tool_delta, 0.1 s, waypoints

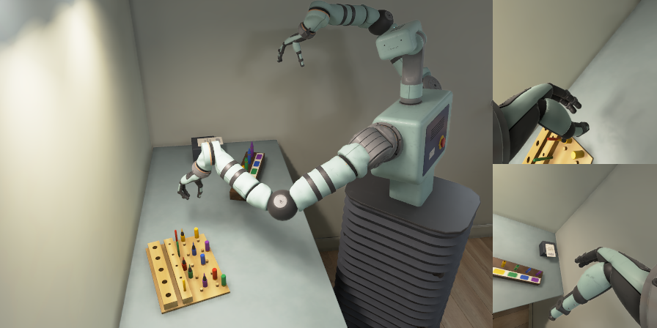R 157 438 1475, 0 100 0, -78 0 63, 81, tips 13 -10 103, 18 89 104, 3 90 105. L -199 811 1156, 10 99 6, 99 -9 -7, 26, tips 12 -20 104, 20 -59 105, 5 -59 105. Base. Camera 934, -1 51 86, 100 2 0

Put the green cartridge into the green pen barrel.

R499500500500500500500 L323493426511494481501t500500500i500500500m500500500 B500500499
